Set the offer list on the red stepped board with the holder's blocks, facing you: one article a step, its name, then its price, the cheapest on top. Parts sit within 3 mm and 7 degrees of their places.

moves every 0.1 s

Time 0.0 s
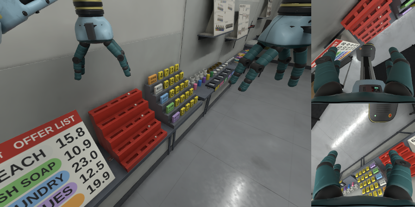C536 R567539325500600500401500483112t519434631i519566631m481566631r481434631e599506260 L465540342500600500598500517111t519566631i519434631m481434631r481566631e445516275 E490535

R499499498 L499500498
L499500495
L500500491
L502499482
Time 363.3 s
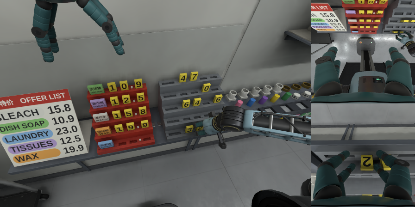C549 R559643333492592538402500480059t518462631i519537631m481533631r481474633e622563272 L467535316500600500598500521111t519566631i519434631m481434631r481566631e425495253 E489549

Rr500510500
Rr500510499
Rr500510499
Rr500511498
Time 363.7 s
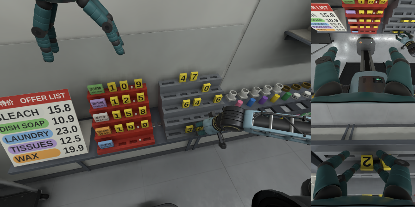C549 R559643333492592538402500480059t518462631i519537631m481533631r481485632e622563272 L467535316500600500598500521111t519566631i519434631m481434631r481566631e425495253 E489549

hold
Rr500506499
Rm500498500r500509498
Rm500496500r500511497
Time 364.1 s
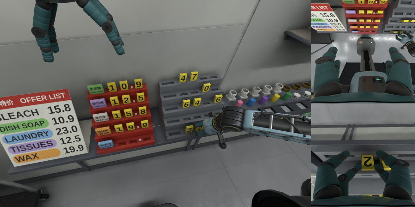C549 R559643333492592538402500480059t518462631i519537631m481535631r481490632e622563272 L467535316500600500598500521111t519566631i519434631m481434631r481566631e425495253 E489549

Rm500494500r500512496
Rm500492500r500512495
Rm500489499
Rm500486498r500510495
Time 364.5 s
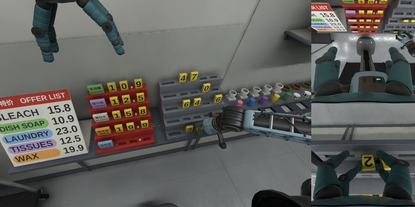C549 R559643333492592538402500480059t518462631i519537631m481536632r481492632e622563272 L467535316500600500598500521111t519566631i519434631m481434631r481566631e425495253 E489549

hold
hold
R499495499
R500489499
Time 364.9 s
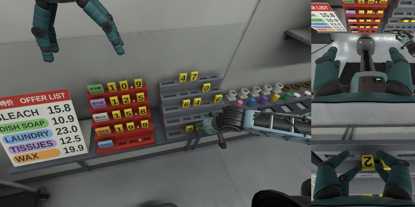C549 R559642333492592538402500480059t518462631i519537631m481535631r481491632e622563271 L467535316500600500598500521111t519566631i519434631m481434631r481566631e425495253 E489549

R500476496
R500465492
R495460483
R487462474
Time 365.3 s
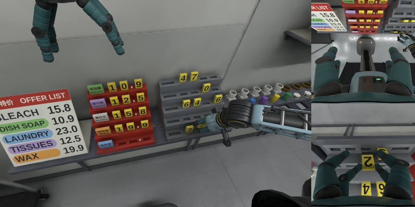C549 R559633331492592538402500480059t518462631i519537631m481535631r481491632e623559268 L467535315500600500598500521111t519566631i519434631m481434631r481566631e425495253 E489549

R470473472
R452484475
R438493479e475532547
R431497482e463537557
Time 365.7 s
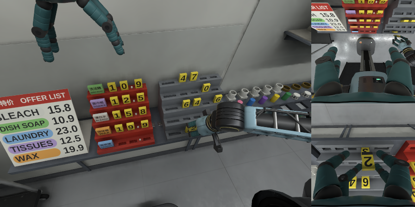C549 R546627323492592538402500480059t518462631i519537631m481535631r481491632e620563275 L467535316500600500598500521111t519566631i519434631m481434631r481566631e425496253 E489549

R428499484e453538560
R428499484
R428499483
R428499483
